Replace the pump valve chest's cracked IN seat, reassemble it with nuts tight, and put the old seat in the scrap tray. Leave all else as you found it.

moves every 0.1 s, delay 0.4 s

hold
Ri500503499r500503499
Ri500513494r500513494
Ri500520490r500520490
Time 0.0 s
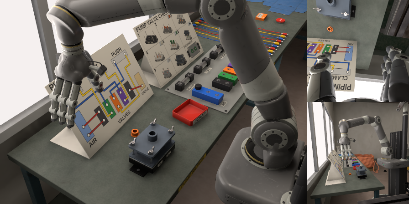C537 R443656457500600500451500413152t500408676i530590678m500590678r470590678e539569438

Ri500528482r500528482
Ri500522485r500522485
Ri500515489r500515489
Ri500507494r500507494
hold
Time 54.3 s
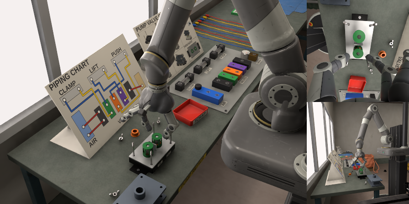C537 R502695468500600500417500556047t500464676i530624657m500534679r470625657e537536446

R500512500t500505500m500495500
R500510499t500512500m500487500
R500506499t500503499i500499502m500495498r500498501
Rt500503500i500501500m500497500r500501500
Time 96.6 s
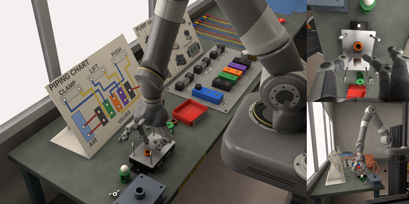C537 R498704462500600500417500556027t500473676i530594676m500524678r470601675e528542446

R500498500t500497500m500503500
R500490500t500497500m500504500
R499479499500499500500t500497500i500502499m500505500r500503498
R495466493500494500500i500515492r500509494
R488461485500488500500t500501500i500517491m500500499r500514491
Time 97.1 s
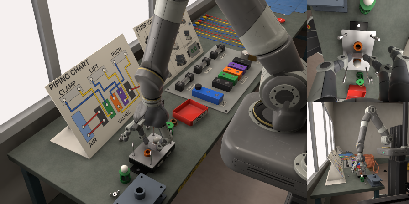C537 R498704462500600500417500556031t500471676i530594676m500525678r470601675e528542446

R477471473500477499500i500517490m500499500r500521485
R467487462500468499500i500515489r500516488
R462506456500464499500i500513490r500508493
R464519456500464499500i500510492r500505496
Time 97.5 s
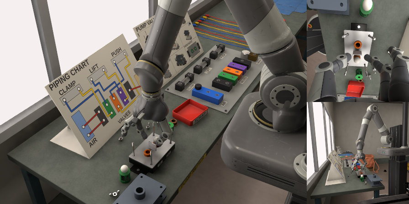C537 R496693460499600500414499551038t500468676i530602673m500530678r470601674e538535440

R473524467499472500500r500506495e468520492
R482523479499482501500r500506495e475517495
R491514490499491501500i500501499r500505496
R498504497i500501499r500505496
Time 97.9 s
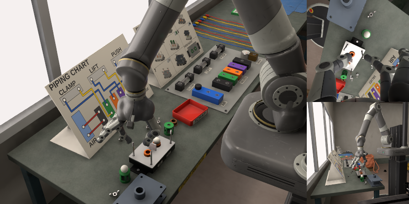C537 R482690444500600501400500505036t500470676i530621660m500529678r470614666e531538435

Rr500505496
Rr500505495
hold
Rr500504496
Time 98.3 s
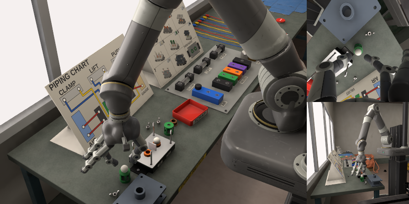C537 R475698436501600500402501481035t500470676i530624657m500529678r470618663e524543434

R500500500
Rr500505496
R500501500r500505496
R500504500
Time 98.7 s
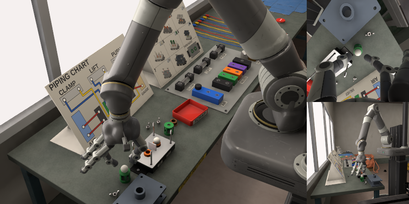C537 R475698436500600500402500481035t500470676i530625657m500529678r470621661e524543434

R500508501501500500500r500501499
R500513501r500501499
R500517500t500504500m500496500r500501499
R500515500t500508500m500492500
R500509500t500503499i500497503m500495499r500499500
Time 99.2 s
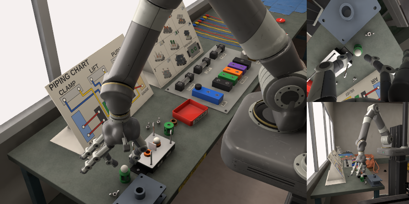C537 R475699436500600500402500481035t500470676i530625657m500529678r470624658e523544434

Rt500503500i500501500m500497500r500501498
Rt500505500m500495500
R500500500t500504500i500501499
Rt500501500m500499500
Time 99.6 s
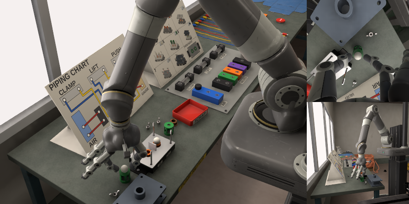C537 R475706436500600500402500481026t500474676i530624657m500524678r470623659e518548434

Rt500502499i500499500m500496498r500504496
Ri500498502r500501499
R500499500t500504499i500497502m500494498r500500499
R500494500i500498501m500495499r500499500
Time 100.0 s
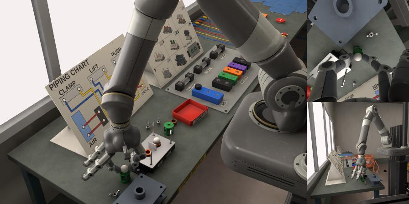C537 R475706436500600500402500481022t500476676i530624658m500521679r470619662e518548434

R501486501500501500500i500499501
R504473505500505500500i500501499r500502498
R509464510499511500500
R519464520499522500500
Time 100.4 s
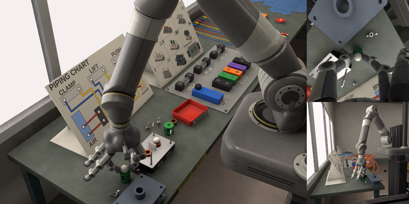C537 R475706436500600500402500481021t500476676i530619662m500521678r470617664e518548434

R527470530500532499500t500503499i500498501
R531487535500536499500i500496503
R531504535500537499500
R524522527500529499500i500496503
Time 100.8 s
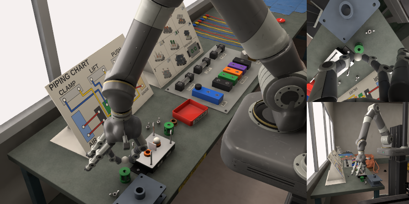C537 R477695438500600500401500490021t500477676i530616664m500521678r470611668e527541434

R516533517500518499500
R508531508501509500500i500499500
R503522503
R501511500i500499500
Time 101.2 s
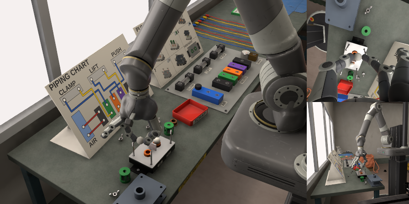C537 R491690454500600500411500546021t500477676i530613666m500521678r470611668e536536438

hold
R500500500500500500500
hold
hold
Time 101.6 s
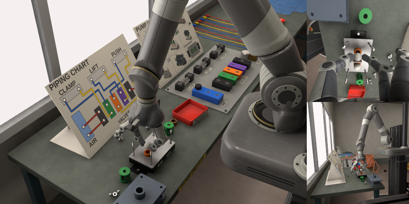C537 R494702457500600500417500556021t500477676i530611667m500521678r470611668e528541441

R500501500
R500502499
R500506499
R500509500
R500506500
R500502500
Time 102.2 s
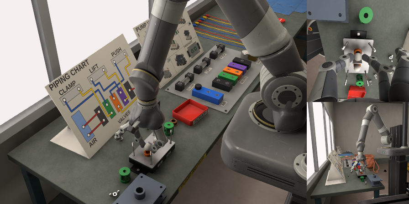C537 R494702457500600500417500556021t500477676i530610668m500521678r470611668e528541441

hold
hold
hold
Rt500501499m500497499r500503498
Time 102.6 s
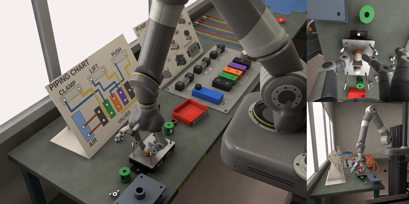C537 R494705457500600500417500556021t500477676i530610668m500521678r470611668e525543442

R500501500t500499500m500499500r500501500
Rt500498500m500502500
R500498500t500497500m500503500
R501489500t500496500m500505500r500498501
R500477500t500495500i500504497m500505500r500503498
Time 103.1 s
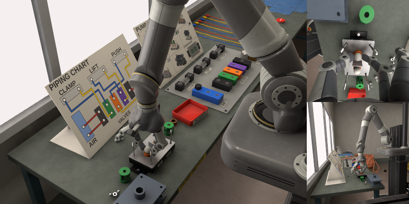C537 R494705457500600500417500556021t500476676i530610668m500521678r470611668e525543442

R499465498500498500500i500509494r500509493
R496460495500494500500t500497500i500510493m500503500r500511491
R486473485500483499500t500493500i500509493m500507500r500509492
R474493473500471499500i500506495r500506495
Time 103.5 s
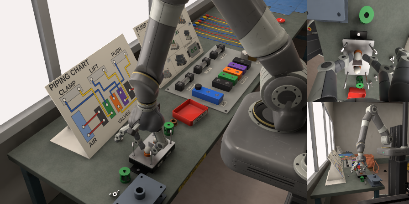C537 R494703457500600500417500556027t500474676i530610668m500524678r470611668e527542442

R465518463500461499500i500505496r500504497
R463534460500457499500
R471535469500466500500r500501499
R482528480499479501500
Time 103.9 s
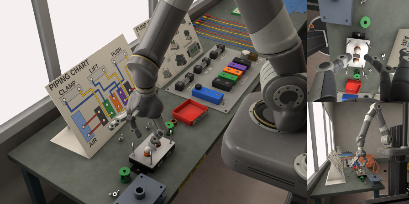C537 R490689452500600500408500540039t500468676i530621660m500531678r470621660e537535436

R493515491499490501500
R498505498r500502498
hold
R500500500500500501500
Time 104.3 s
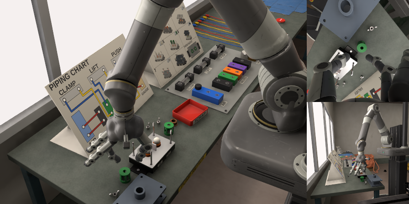C537 R476701437501600501401501487046t500464676i530625657m500534678r470624658e520546435

hold
hold
R501502500
R501506500
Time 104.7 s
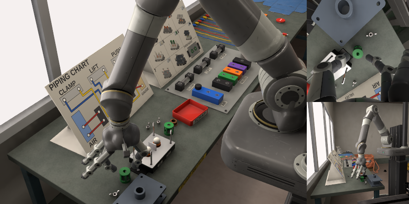C537 R475704436501600500402501481046t500464676i530625657m500534678r470622659e519547435

R500510500
R499512501t500504500m500495500
R500510500t500512500m500488500
R501506500t500503499i500498502m500495498r500501499
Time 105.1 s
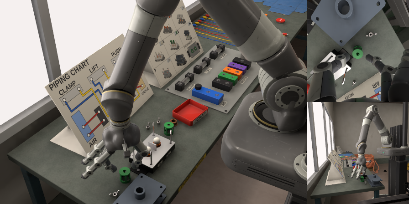C537 R475705436500600500402500481046t500464676i530625657m500534678r470622659e519548435

R500502500t500502500i500500499m500497500r500503497
R500501500t500502499i500499500m500496499r500502498
Rt500504499i500497502m500494499r500499500
Ri500498502r500498502
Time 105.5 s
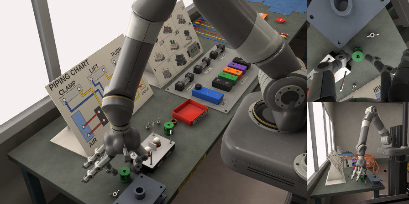C537 R475709436500600500402500481039t500467676i530625657m500530679r470622659e516550435

Ri500499501r500498502
hold
R500499500i500499500r500499500
R500493500
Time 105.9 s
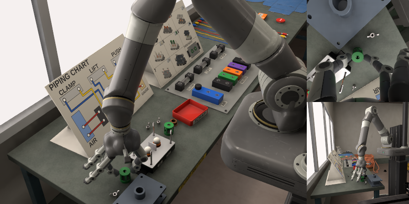C537 R475710436500600500402500481034t500469676i530619662m500527678r470620661e515550435

R501486501500501500500
R505473506500506500500i500495503r500495504
R511463512500512500500
R520459522500523500500
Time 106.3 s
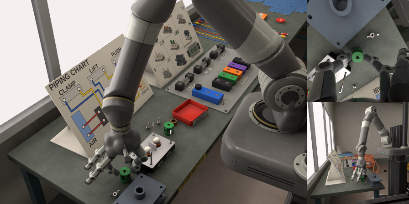C537 R475708436500600500402500481033t500470676i530616664m500527678r470616664e516550435

R528462531500533500500i500497502r500499501
R531473535500538499500
R530486534499536499500i500499501r500502498
R522497526500527499500
